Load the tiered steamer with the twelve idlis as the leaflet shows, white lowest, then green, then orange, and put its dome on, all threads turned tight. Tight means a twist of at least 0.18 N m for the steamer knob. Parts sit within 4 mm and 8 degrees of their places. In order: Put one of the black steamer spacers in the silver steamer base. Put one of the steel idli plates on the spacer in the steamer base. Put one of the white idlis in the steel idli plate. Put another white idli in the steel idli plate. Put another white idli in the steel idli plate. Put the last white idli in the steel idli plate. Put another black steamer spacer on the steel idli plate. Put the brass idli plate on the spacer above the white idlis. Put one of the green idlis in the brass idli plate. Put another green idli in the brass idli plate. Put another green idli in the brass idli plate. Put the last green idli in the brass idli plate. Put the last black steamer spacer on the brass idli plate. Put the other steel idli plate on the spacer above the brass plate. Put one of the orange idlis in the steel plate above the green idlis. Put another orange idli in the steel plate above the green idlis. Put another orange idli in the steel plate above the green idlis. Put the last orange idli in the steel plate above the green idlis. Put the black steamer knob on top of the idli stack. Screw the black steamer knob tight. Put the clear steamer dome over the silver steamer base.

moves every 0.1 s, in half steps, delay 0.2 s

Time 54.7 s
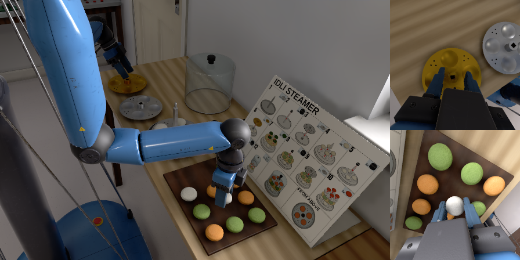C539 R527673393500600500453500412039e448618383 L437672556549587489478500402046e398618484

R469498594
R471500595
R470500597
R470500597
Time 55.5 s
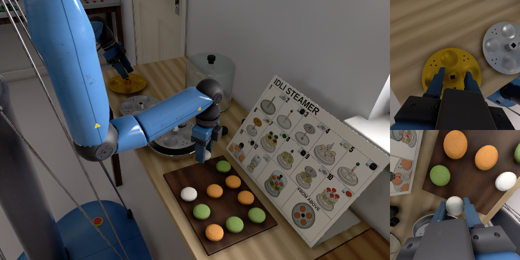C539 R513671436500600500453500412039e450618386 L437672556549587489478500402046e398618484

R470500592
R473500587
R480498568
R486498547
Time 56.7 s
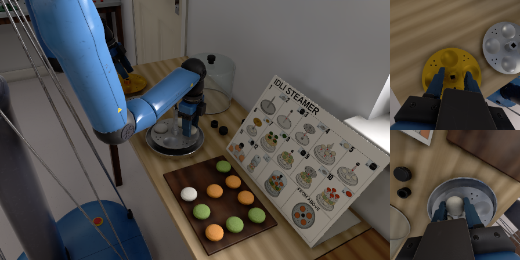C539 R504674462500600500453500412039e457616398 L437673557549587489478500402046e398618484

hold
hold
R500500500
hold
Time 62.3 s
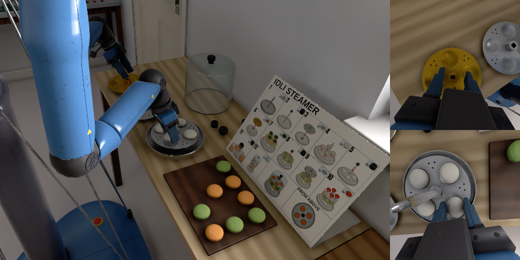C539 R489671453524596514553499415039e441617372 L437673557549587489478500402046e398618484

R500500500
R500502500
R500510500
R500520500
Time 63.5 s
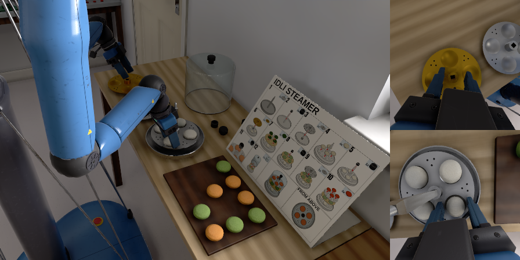C539 R489676454523596515553500415057e441617372 L437673557549587489478500402046e398618484

R500474500
R500448500501500498489
R500422500502498496500
R500404500502498496500
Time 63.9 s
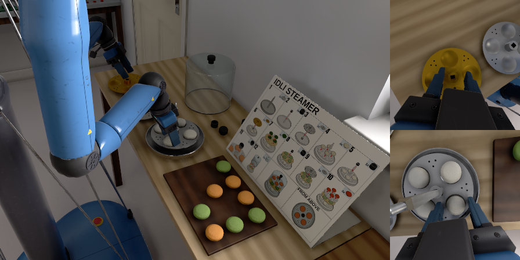C539 R489672454523596515553500415057e441617372 L437672557549587489478500402046e398618484

R502396501503498495500
R506396505504498493500
R522400513504498493500
R544408524504496491500
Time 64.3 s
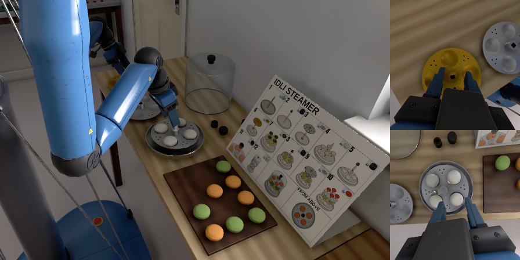C539 R489648454527594518554500416046e442618374 L437672556549587489478500402046e398618484

R567430535507496490500
R584452543508496488500
R592472549506496487500
R593486550505498489500
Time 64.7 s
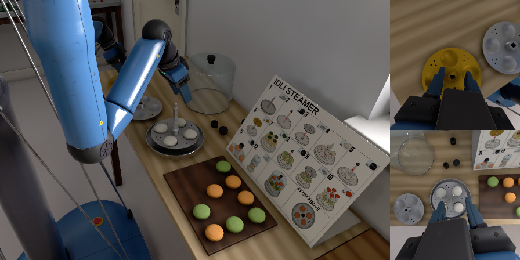C539 R502632461533591524557501418046e448618387 L437673557549587489478500402046e398618484

R595494551507498490500
R595502551508496488500
R593516550508496488500
R590528548508496488500
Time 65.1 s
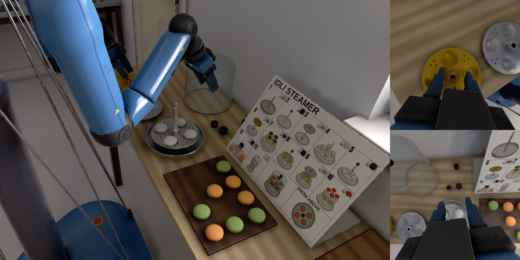C539 R520630471539588528558500419046e455617396 L437672557549587489478500402046e398618484

R587542545508496488500
R578556540508496488500
R567570537507498490500
R558582533509498491500
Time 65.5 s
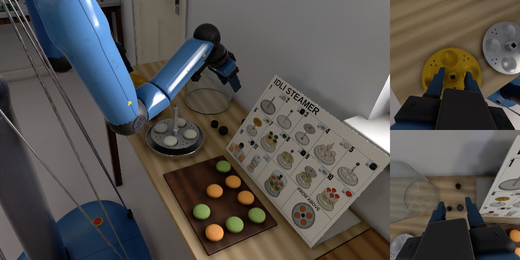C539 R542640483545582535561500421046e465614405 L437673557549587489478500402046e398618484

R549590528508496493500
R540594522506498492500
R537594520506498492500
R531592518505498494500
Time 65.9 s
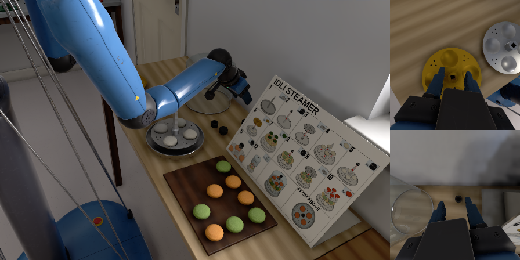C539 R554658490549578539562500422046e470611408 L437672557549587489478500402046e398618484

R524572514504498495500
R515550510503498495500
R505526503
hold
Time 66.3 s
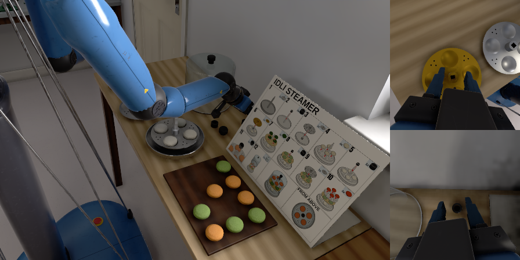C539 R560674493552574542564500423046e476608413 L437673557549587489478500402046e398618484

R498502499
hold
hold
R499518502
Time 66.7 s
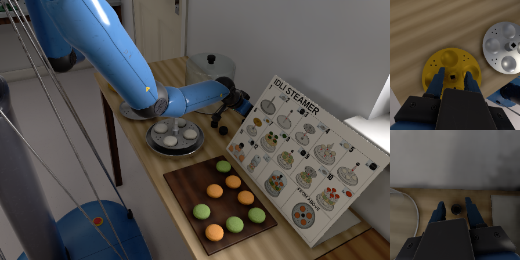C539 R560675493552574543564500423046e476608414 L437672556549587489478500402046e398618484

R499534502501500503500
R499536502
R500530500
R498518499
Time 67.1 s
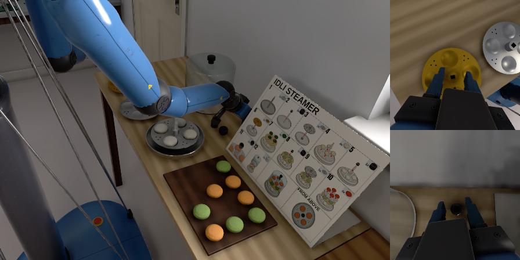C539 R560681494551575543564501423046e478606416 L437673557549587489478500402046e398618484

hold
hold
R498500499500500500471
R500500500
hold
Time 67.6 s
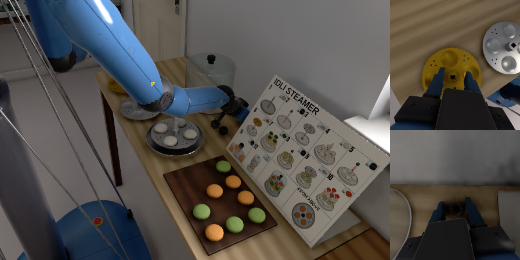C539 R559683494551574543564501423046e479605417 L437672557549587489478500402046e398618484

hold
hold
hold
R498494499
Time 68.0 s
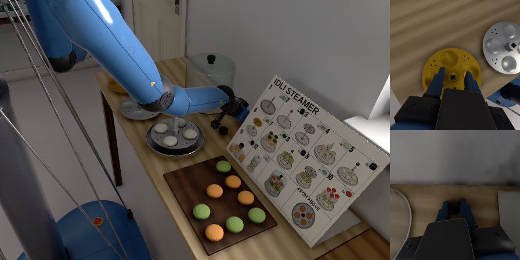C539 R560683494551574543564501423026e479605417 L437673557549587489478500402046e398618484

R496474498
R490450497
R469430490500498500500
R447422481500496500500
R432422476501496498500
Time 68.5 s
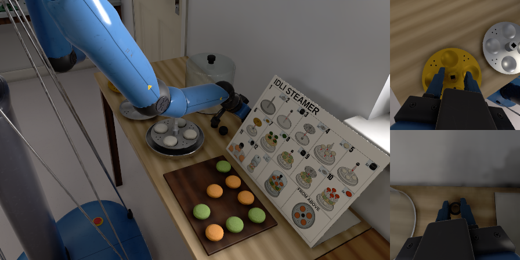C539 R558676493551575543564501423026e473610411 L438673557549587489478500402046e398618484

R428424474501496498500
R426426473500496500500
R426428475500496500500
R426428473500496500500
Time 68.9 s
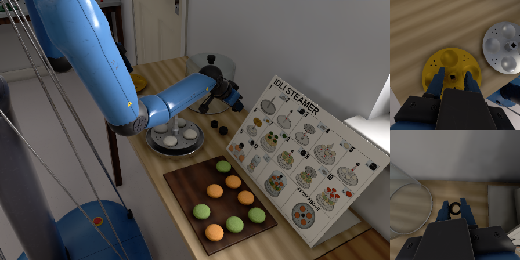C539 R543658487550574545566501425026e460616399 L437672556549587489478500402046e398618484

R426430473500494500500
R420436472
R415444469498496499500
R408460466498494499500
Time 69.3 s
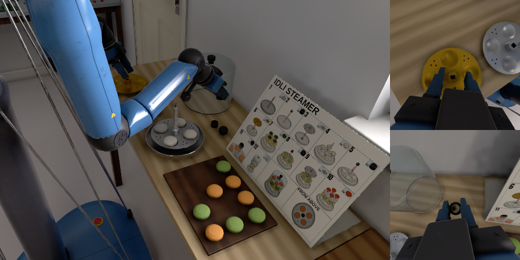C539 R527643481549574547569501427026e451618389 L437673557549587489478500402046e398618484

R403476466500494500500
R405500467500494500500
R411520468499494502500
R430528475
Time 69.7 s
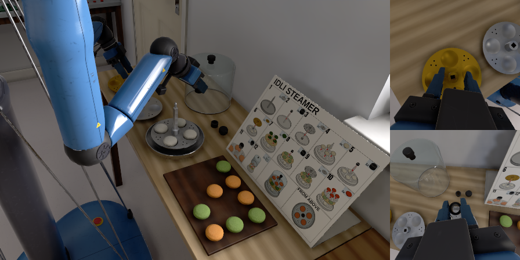C539 R509635474548574548571500430026e444618380 L437673557549587489478500402046e398618484

R454524484
R477514493500498500500
hold
hold
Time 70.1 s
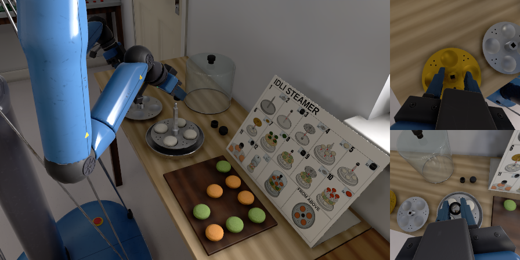C539 R494640468546574549573500431026e440616367 L437672556549587489478500402046e398618484

hold
R500512500
R500524500
R498530499
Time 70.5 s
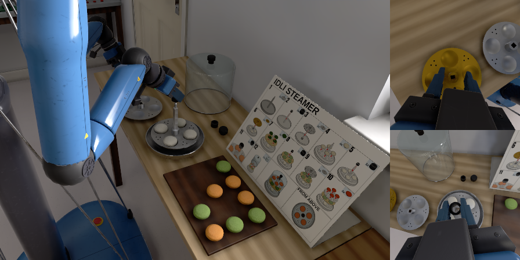C539 R493641468546574549573500432026e440616366 L437673557549587489478500402046e398618484

R498532499
R500534500
R500538500
R501548498
